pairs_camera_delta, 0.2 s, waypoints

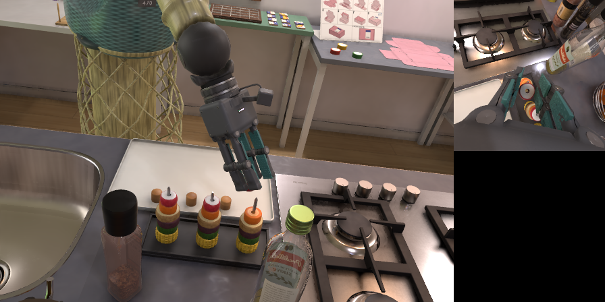R 46 42 679, 36 91 21, -59 40 -70, 32. Base. Camera 592, 11 -82 -56

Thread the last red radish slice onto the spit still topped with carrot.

position x=+11 y=+9 z=-5 rotation rx=+0.0 ry=+0.0 rz=+0.0 grip=-2 | base forward=+0 left=+0 turn_left=+0.0
